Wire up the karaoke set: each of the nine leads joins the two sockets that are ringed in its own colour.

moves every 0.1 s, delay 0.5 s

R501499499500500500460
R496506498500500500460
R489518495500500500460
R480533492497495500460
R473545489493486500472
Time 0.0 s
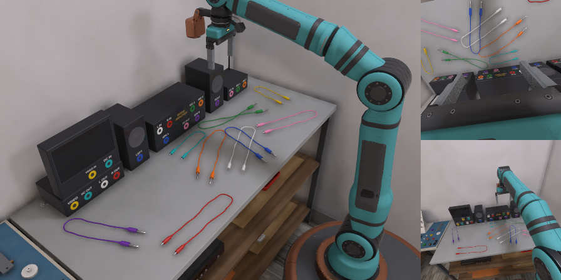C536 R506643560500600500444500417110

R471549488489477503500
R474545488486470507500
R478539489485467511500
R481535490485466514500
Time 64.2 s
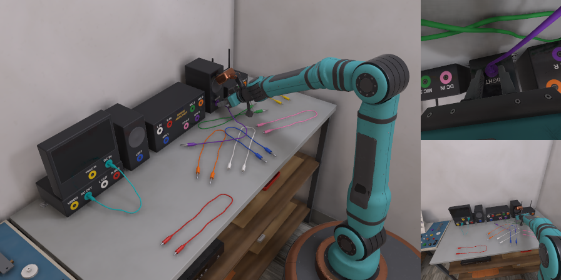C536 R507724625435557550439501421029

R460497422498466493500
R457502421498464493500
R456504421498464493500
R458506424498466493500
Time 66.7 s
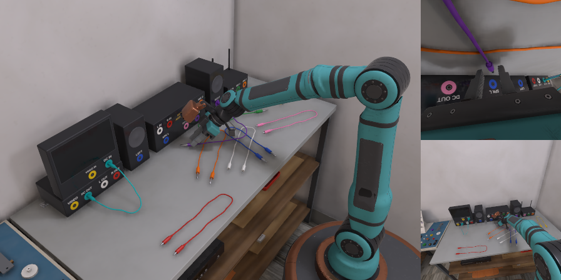C536 R476731561430571492511500401029

hold
hold
hold
hold
hold
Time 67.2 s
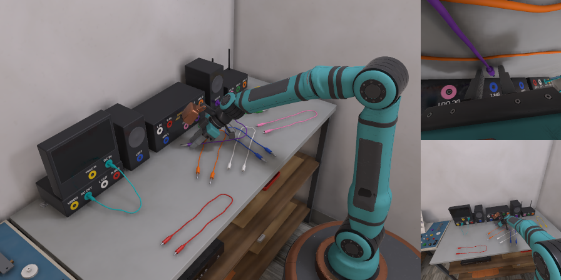C536 R476732561429570493510500400029

R505487500
R510474501500501500500
R518457503500508500500
R524448507500516500500
R530448512501524500500
R534455519501529500500
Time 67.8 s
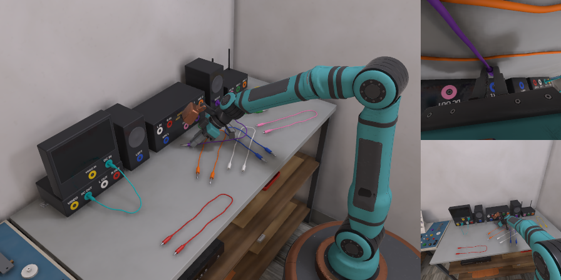C536 R476732561429571493510500400012

R536470527501532500500
R537484534501534500500
R534497537501532501500
R528505538501529501500
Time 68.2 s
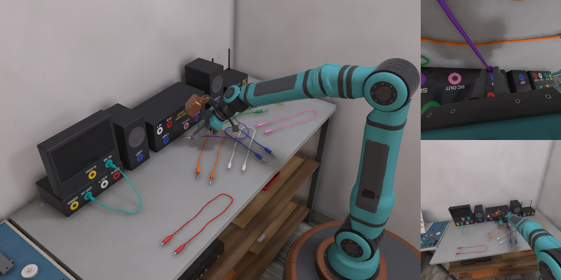C536 R481722562429571497503499400012

R517513537501524500500
R506519537501519500500
R495520531501513500500
R489518524
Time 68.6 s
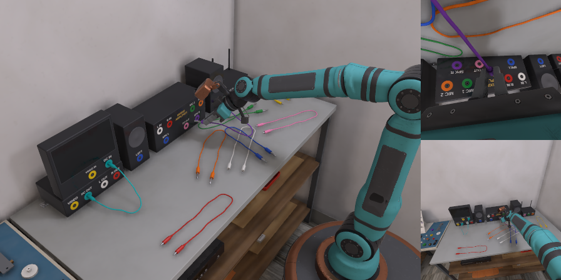C536 R492710570433571521469499405012

R490512514
hold
hold
hold
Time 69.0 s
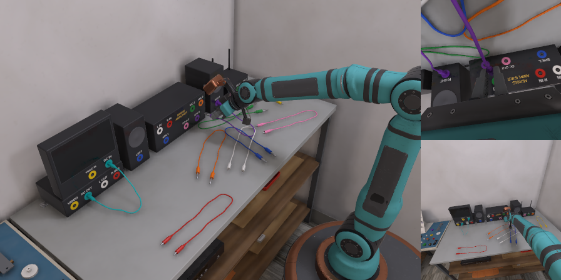C536 R499713582441570540443500418012

hold
R499506500
R498513502
R496519503500500499500
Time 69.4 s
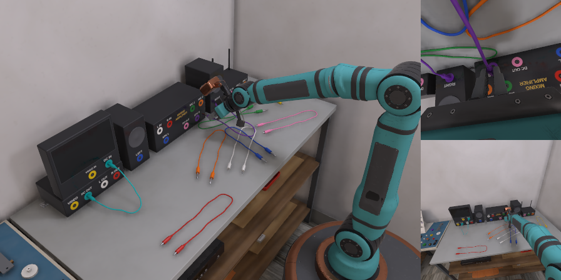C536 R496718588444570544438500421012

R494519505
R493515506
R492510506
R492504506
R493501505
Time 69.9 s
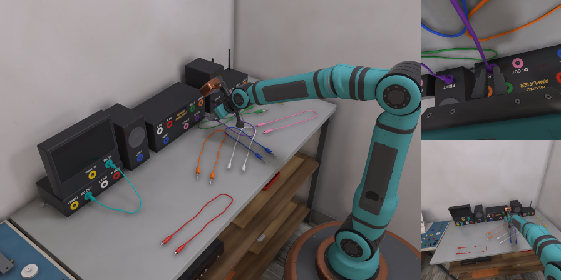C536 R495720589444570544438500421012

R493500505
R493499505
R492499506
R492498506
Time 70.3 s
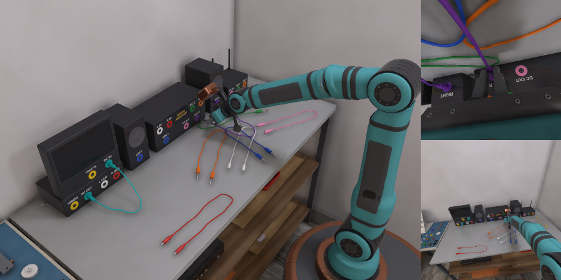C536 R493726591444571544438501421012

R491499506
R491499506
R492499506
R491499507500500501500
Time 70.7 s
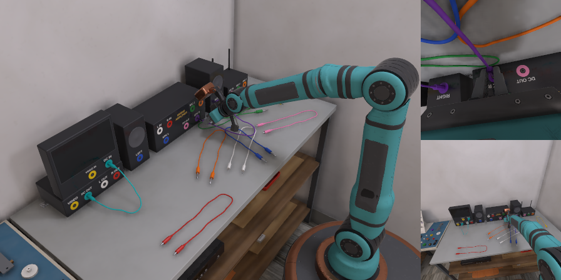C536 R490727593444571544438501421012

R492500506
R493500506
R491500507
R490500507
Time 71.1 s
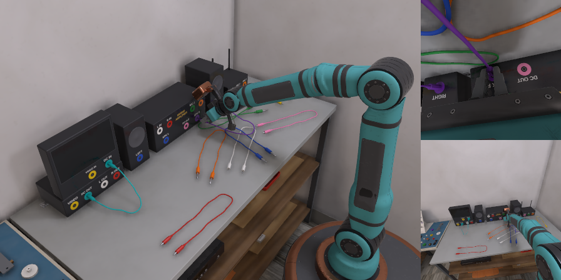C536 R488727595445571544438501421012

R491500507
R491501507
hold
hold
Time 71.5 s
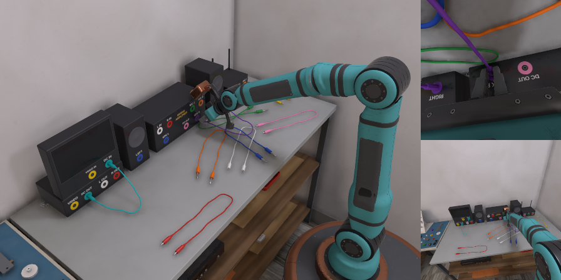C536 R486727596445571543438500421012

hold
R496500503
R499500501
R501499500
